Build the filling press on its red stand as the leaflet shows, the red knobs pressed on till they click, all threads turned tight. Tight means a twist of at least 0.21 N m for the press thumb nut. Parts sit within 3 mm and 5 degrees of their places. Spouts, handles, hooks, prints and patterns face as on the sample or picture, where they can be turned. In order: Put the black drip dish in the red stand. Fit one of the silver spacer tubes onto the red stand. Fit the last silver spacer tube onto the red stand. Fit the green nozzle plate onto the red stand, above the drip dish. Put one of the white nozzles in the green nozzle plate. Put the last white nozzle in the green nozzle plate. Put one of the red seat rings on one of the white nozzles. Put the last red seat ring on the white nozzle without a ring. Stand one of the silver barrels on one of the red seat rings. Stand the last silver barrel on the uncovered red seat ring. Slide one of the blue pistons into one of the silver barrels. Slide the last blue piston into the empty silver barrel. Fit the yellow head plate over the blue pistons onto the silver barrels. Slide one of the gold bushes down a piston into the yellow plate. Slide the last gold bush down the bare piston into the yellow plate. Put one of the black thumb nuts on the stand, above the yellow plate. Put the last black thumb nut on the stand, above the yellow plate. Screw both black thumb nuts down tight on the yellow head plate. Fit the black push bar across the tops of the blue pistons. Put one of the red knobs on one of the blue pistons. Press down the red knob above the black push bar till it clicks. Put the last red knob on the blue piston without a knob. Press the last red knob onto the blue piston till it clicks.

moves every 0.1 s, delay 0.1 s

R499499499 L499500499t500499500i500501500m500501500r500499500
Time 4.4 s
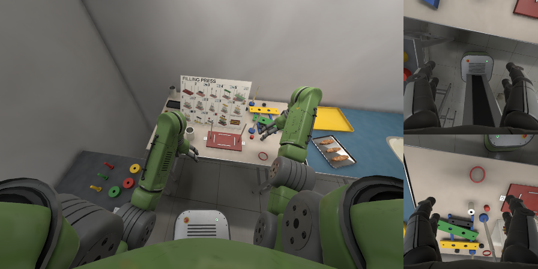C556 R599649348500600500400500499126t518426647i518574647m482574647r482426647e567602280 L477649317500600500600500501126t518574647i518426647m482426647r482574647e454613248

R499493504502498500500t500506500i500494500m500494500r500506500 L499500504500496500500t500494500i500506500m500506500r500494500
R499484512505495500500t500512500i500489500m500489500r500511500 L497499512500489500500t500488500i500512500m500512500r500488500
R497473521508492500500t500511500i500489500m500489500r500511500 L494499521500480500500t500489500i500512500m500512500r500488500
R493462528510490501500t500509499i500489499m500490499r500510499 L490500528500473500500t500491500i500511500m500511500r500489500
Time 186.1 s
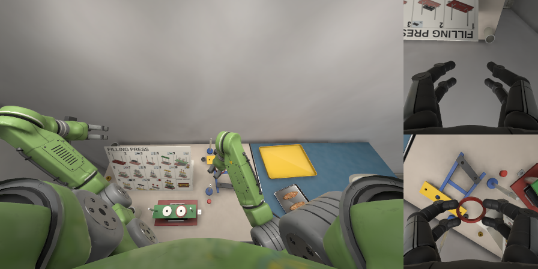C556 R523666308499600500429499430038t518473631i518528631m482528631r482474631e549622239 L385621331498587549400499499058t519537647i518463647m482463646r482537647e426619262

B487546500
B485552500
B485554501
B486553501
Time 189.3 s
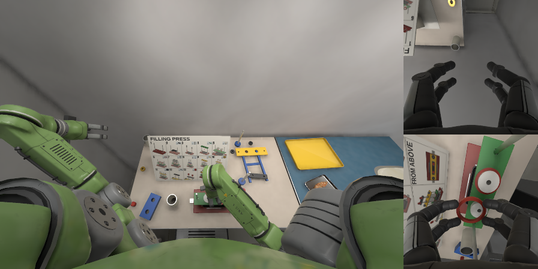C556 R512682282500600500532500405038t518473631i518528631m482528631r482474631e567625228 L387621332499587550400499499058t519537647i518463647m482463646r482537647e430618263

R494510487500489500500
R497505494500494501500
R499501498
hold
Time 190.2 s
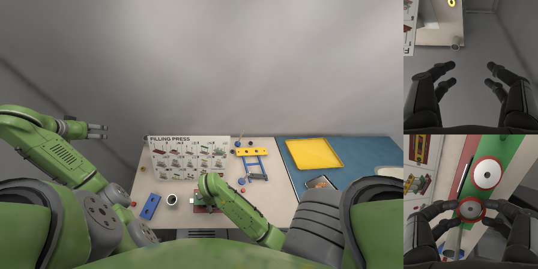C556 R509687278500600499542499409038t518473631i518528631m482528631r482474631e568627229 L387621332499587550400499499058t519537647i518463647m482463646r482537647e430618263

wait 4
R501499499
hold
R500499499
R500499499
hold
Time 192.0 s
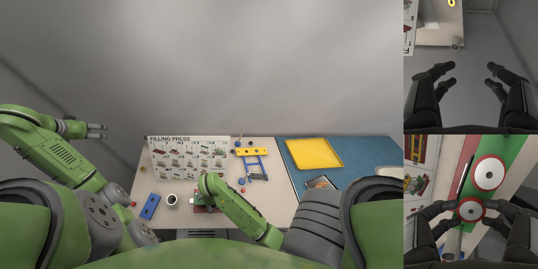C556 R509688278500600499542499409038t518473631i518528631m482528631r482474631e568628229 L387620332499587550400499499058t519537647i518463647m482463646r482537647e430618263

R501505499
hold
hold
hold
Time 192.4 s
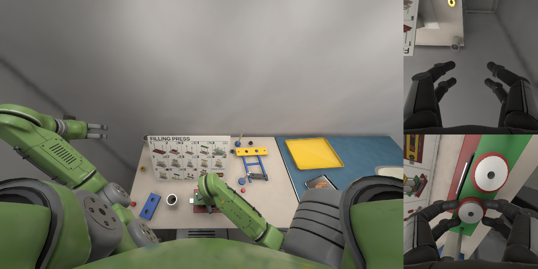C556 R509690278499600499542499409038t518473631i518528631m482528631r482474631e568628229 L387620332499587550400499499058t519537647i518463647m482463646r482537647e430618263

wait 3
Rt500506498r500508498
Rt500503499i500496499m500496499r500504499
Rt500499500i500501500m500501500r500499500
hold
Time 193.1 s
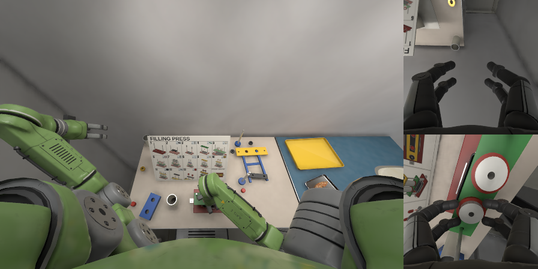C556 R509690278499600499542499409038t518473631i518528631m482528631r482474631e568628229 L387620332499587550400499499058t519537647i518463647m482463646r482537647e430618263

Rt500498500i500502500m500502500r500498500
Rt500496500i500504500m500504500r500496500
Rt500496500r500495500
hold
hold
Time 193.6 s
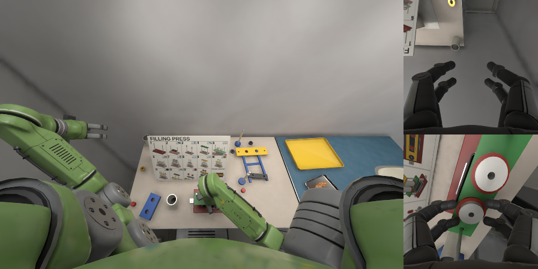C556 R509690278499600499542499409046t518469631i518531631m482531631r482469631e568628229 L387620332499587550400499499058t519537647i518463647m482463646r482537647e430618263

hold
R500486500 L504510506498504500500
R501471501500502500500 L507522514497508500500
R502459508499507502500 L513535522495510500500
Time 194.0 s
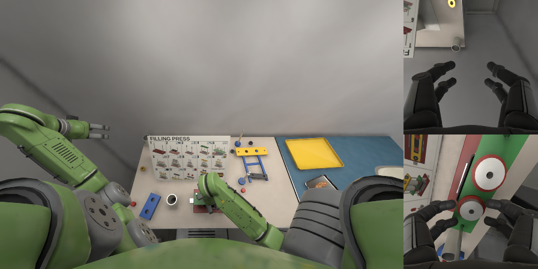C556 R509684279499600499541499409047t518468631i518532631m482532631r482468631e568626229 L388625335502588547400500505058t519537647i518463647m482463646r482537647e430619264

R503451517499513504500e485499503 L517544529494511501500e502507506
R506448528498520505500 L520548533493513502500
R509451537498525506500 L523549534492513502500
R512456545499527507500 L523550535491514503500
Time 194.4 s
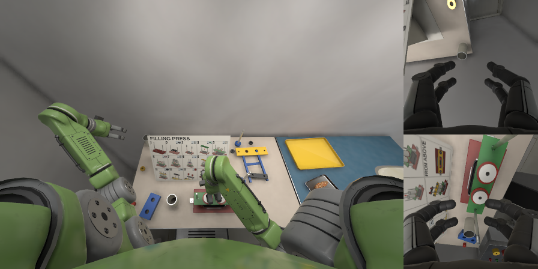C556 R511662290491600498514499401047t518468631i518532631m482532631r482468631e560623231 L396645348509593536403500524058t519537647i518463647m482463646r482537647e432622271

R515461549500528508500 L523551534490515504500
R519465550501529508500 L523550533488516505500
R521468550502530508500 L521549532487516506500
R524470550503529508500 L518545528488516507500
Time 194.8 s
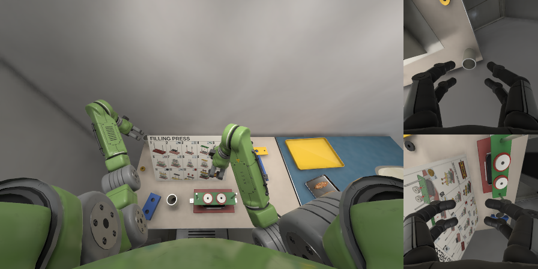C556 R518647312479598505471499404047t518468631i518532631m482532631r482468631e552619242 L406668363509598516411501546058t519537647i518463647m482463646r482537647e433621284

R526471549504528507500 L514539523489515508500
R529472548505528506500 L510529515492512507500
R532473546506528506500e502495530 L506519509494509505500
R535474544506527505500e504491527 L502509503497505503500
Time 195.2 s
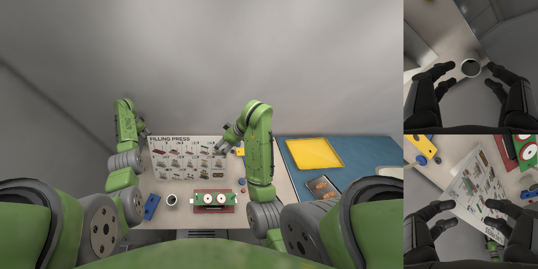C556 R530635333474594521434498425047t518468631i518532631m482532631r482468631e550618256 L410682369502600500421501562058t519537647i518463647m482463646r482537647e434617295

R538474541506526504500e506494530 L501501500e500497503
R542474538507525503500
R545474535507523502500
R549475529506522502500
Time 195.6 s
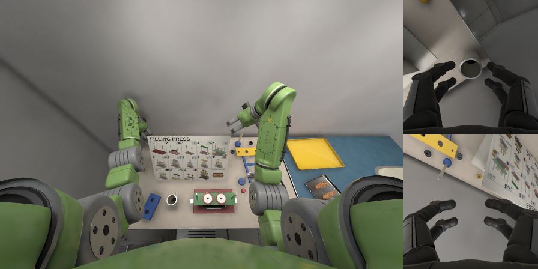C556 R548623352480590537411499454047t518468631i518532631m482532631r482468631e554615269 L410683370500600500422500563058t519537647i518463646m482463646r482537647e434617297

R553476523505520501500
R557478514504518500500 L500499499
R559478506504516500500
R559481495503514500500
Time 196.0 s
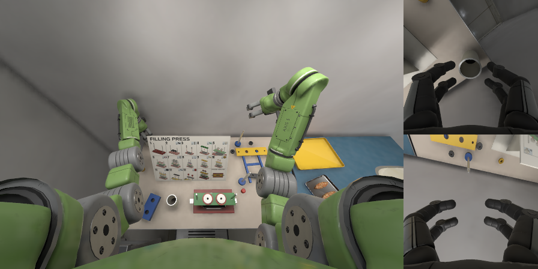C556 R573613359489588547402499480047t518468631i518532631m482532631r482468631e562611276 L410683370500600500422500563058t519537647i518463646m482463646r482537647e434617296

R559484486502511499500
R558489476502508499500
R556493469501506499500
R551501463500505499500
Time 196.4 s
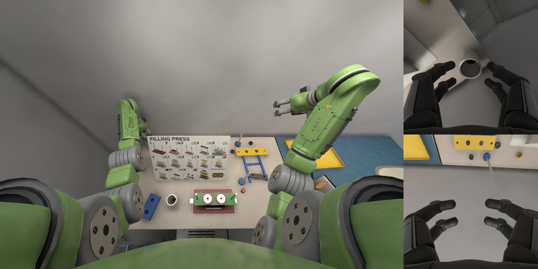C556 R598608351496586550400499493047t518468631i518532631m482532631r482468631e571608273 L410683370500600500422500563058t519537647i518463647m482463646r482537647e434617296

R545508460500504499500
R534517464500503499500
R524523471499502500500
R513524482499502500500
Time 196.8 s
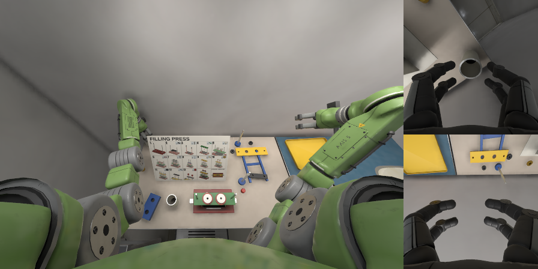C556 R614615336498586550400500498047t518468631i518532631m482532631r482468631e574612265 L409683370500600500422500563058t519537647i518463647m482463646r482537647e434617297

R505521491
R501512496
R500504498
hold
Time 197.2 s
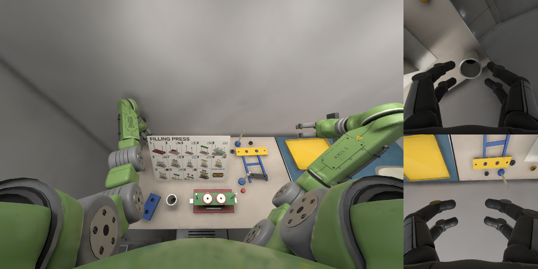C556 R616621334499587550400500499047t518468631i518532631m482532631r482468631e573616262 L410683370500600500422500563058t519537647i518463646m482463646r482537647e434617296

hold
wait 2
R499499499 L499500499
hold
R499499499
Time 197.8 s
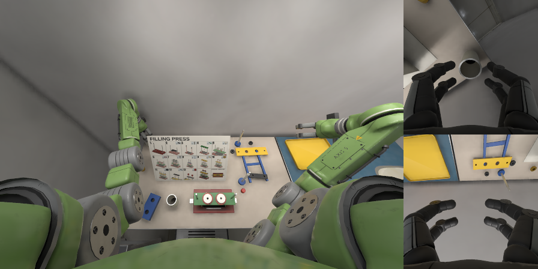C556 R616621334499587550400500499047t518468631i518532631m482532631r482468631e573616263 L409683370500600500422500563058t519537647i518463647m482463646r482537647e434617297

hold
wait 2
L500509497
L500518497500501501500
L500521497
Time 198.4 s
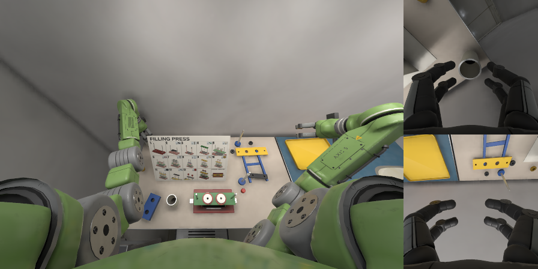C556 R615621334499587550400500499047t518468631i518532631m482532631r482468631e572616263 L409686369500600500422500563058t519537647i518463647m482463646r482537647e434618297

L500517499
L500510499
hold
L500499498
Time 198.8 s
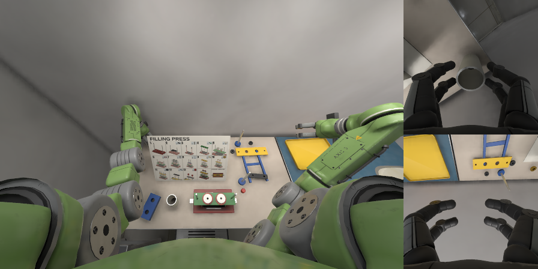C556 R616621334499587550400500499047t518468631i518532631m482532631r482468631e573616262 L409692369500600500423500564058t519537647i518463647m482463646r482537647e434619297

Lt500497500i500503500m500503500r500497500
Lt500491500i500508500m500508500r500492500
Lt500488500i500512500m500512500r500488500
Lt500487500i500512500m500512500r500488500
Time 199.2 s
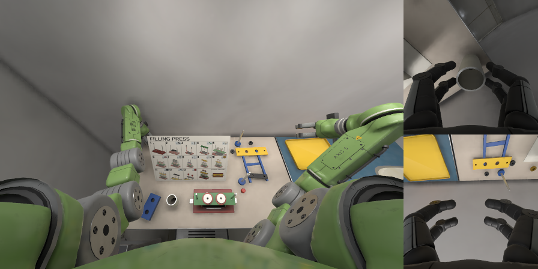C556 R615621334499587550400500499047t518468631i518532631m482532631r482468631e572616263 L409692369499600500423500563048t519532647i518468647m482467647r482533647e434619297

Lt500498500i500502500m500502500r500498500
Lt500494498i500508498m500508498r500492498
Lt500489496i500516495m500517495r500483495
Lt500483494i500523492m500524492r500476492
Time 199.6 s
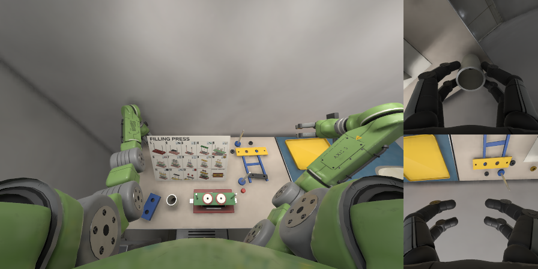C556 R615621334499587550400500499047t518468631i518532631m482532631r482468631e573616263 L409692369499600500423500563034t519525647i518475646m482474646r482526646e434619296

Lm500522492
Lt499486495r500478492
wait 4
L500498499
hold
hold
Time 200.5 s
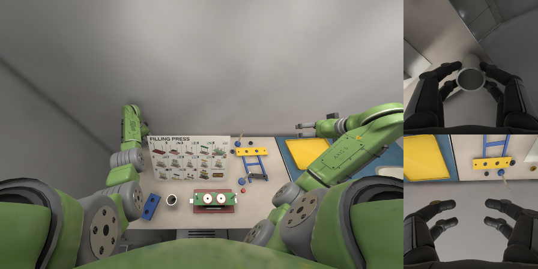C556 R616621334499587550400500499047t518468631i518532631m482532631r482468631e573616263 L409692369499600500423500563031t519523646i518476646m482476646r482525646e434619296

hold
Rt500498502i500502502m500502502r500498502
Rt500490509i500511509m500511509r500490509
Rt500475515i500526515m500526515r500474515
Rt500467514i500531514m500531514r500469514
Rt500471507i500526508m500526508r500474508
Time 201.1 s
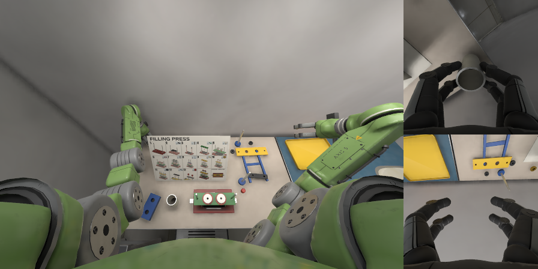C556 R616621334499587550400500499095t518444646i518556645m482556646r482444645e573616263 L409692369499600500423500563031t519523646i518476646m482476646r482525646e434619296

Rt500482501i500518501m500518501r500482501
hold
hold
hold
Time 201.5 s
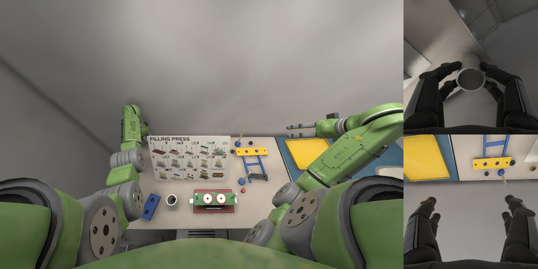C556 R616621334499587550400500499126t518427647i518573647m482573647r482427647e573616263 L409692369499600500423500563031t519523646i518476646m482476646r482525646e434619296

Rt500508500i500494500m500494500r500506500 L498490497
Rt500512500i500488500m500489500r500512500 L494482493
Rt500511500i500488500m500489500r500512500e500499501 L484481484e495505489
Rt500508499i500489499m500489499r500511499 L475483474
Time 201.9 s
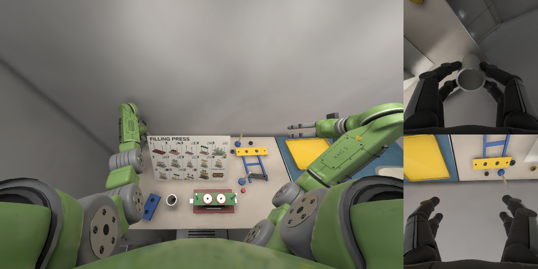C556 R615621334499587550400500499109t518437647i518563647m482564647r482437647e572616262 L406687366499600500423500564031t519523646i518476646m482476646r482525646e433620293

Rt500505500i500489500m500489500r500511500 L473484472
Rt500505500i500489500m500489500r500512500 L477486475
Rt500505500i500488500m500488500r500512500 L482490480
Rt500507500i500488500m500489500r500512500 L488493486
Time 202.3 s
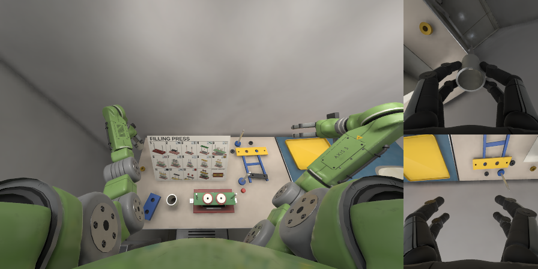C556 R616620334499587550400500499089t518444647i518550647m482551647r482451647e573615263 L396681356500600500423499563031t519523646i518476646m482476646r482525646e430622287

Rt500508500i500488500m500488500r500512500 L495496493
Rt500508500i500488500m500488500r500512500 L499498497
Rt500509500i500488500m500488500r500512500
Rt500509500i500488500m500488500r500512500
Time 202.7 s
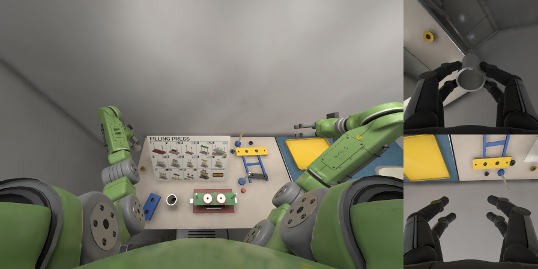C556 R615620334499587550400500499065t518454647i518536647m482537647r482465647e572615263 L395680354500600500423500564031t519523646i518476646m482476646r482525646e430622285

Rt500509500i500488500m500488500r500512500
Rt500510500i500488500m500488500r500512500
Rt500512500i500495500m500494500r500505500
Rt500512500i500495500m500494500r500505500 L500499499 B497497500
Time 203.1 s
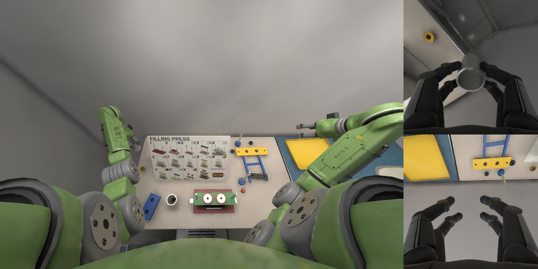C556 R616620334499587550400500499040t518467647i518523647m482524647r482477647e573615263 L395680354500600500423500564031t519523646i518476646m482476646r482525646e430622285

R500500499t500513500 B490489500
Rt500503499i500494499m500494499r500506499 B479477500
Rt500502500i500499500m500498500r500501500 B471469500
Rt500503500 B469467499
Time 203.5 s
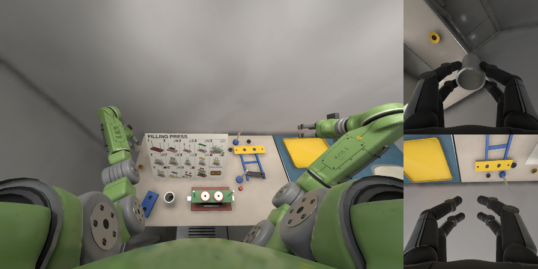C557 R617620332500587549400501499027t518476647i518519646m482519646r482481646e576615259 L396681352500600499423501563031t519523646i518476646m482476646r482525646e433622282

Rm500501500 B475472499
B485483499
hold
hold
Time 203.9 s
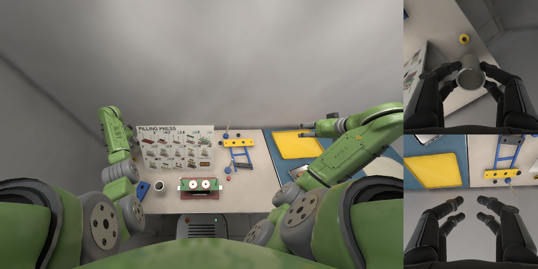C556 R614621335498586551400499499024t518480647i518520647m482520646r482480647e568616267 L392678356498600501423498563031t519523646i518476646m482476646r482525646e425622290

hold
hold
hold
hold
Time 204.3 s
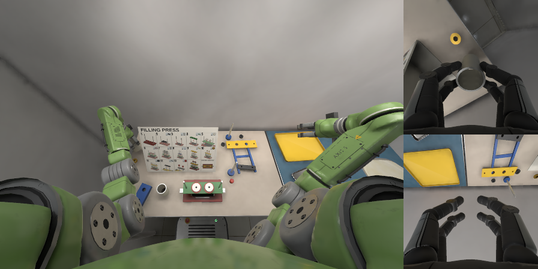C557 R616620333500587549400501499024t518480647i518520647m482520646r482480647e575615260 L396681353500600499423501564031t519523646i518476646m482476646r482525646e432621283

hold
hold
hold
hold
